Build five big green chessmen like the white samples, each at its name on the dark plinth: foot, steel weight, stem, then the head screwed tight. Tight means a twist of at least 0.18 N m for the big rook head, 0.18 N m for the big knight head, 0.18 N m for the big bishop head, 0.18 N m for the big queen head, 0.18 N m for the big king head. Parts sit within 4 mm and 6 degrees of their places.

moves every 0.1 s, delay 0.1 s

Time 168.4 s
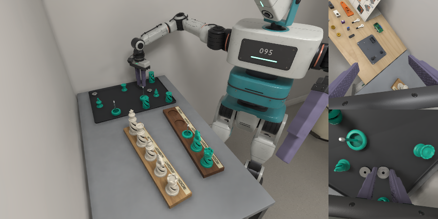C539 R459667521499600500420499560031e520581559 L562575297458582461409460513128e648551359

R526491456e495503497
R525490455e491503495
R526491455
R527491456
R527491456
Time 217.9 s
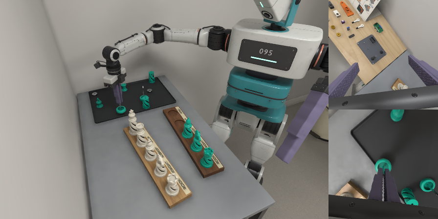C539 R438656460499600500533501594004e487585518 L562575297458582461409460513128e648551359

R552494483500482498500
R552494483500482499500
R552494483500482499500
R552494483500482499500
R553494483500482499500
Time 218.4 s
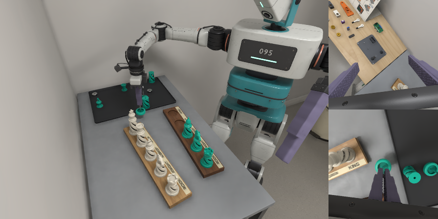C539 R466652451499600500499500600004e489584524 L562575297458582461409460513128e648551359

R553494483501482499500
R552494482501482499500e493498484
R552494482500482498500e492497480
R551494483500482499500e491498477
R549494484500483499500e491499473
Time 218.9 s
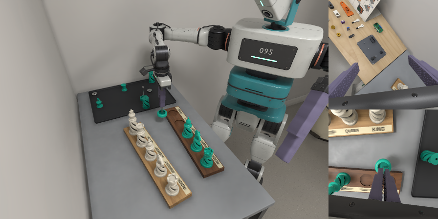C539 R495649442499600500465500594004e486584517 L562575297458582461409460513128e648551359

R542499487500486499500e493500474
R529510491500490499500e495501481
R515513495500495499500e498502489
R505506497e499502497
hold
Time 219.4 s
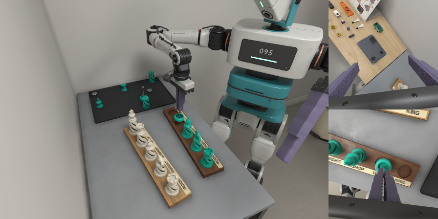C539 R514650437499600500445499584004e484584505 L562575297458582461409460513128e648551359

R500500500
hold
R500504500
R500512500
R500516500
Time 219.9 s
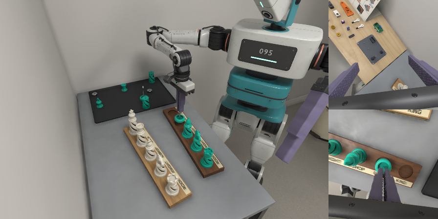C539 R515652437500600500445500584004e484585505 L562575297458582461409460513128e648551359

R500515500
R500512500
R500510500
R500507500
hold
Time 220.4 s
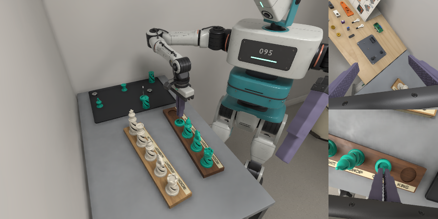C539 R515660437500600500445500584004e484587505 L562575297458582461409460513128e648551359

hold
hold
R500502500500500500540
hold
hold
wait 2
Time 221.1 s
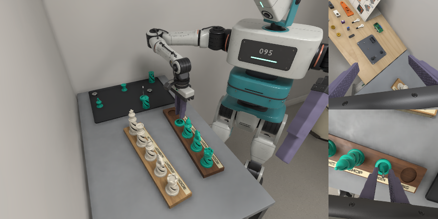C539 R515660437500600500445500584036e484587505 L562575297458582461409460513128e648551359

hold
R499489500
R499472501
R495466509
R487473523
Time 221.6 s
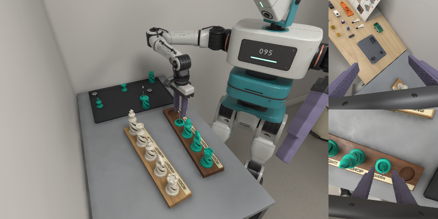C539 R514654437500600500445500584044e484586505 L562575297458582461409460513128e648551359

R480486535
R476499541
R474507544
R474509545
R474508545
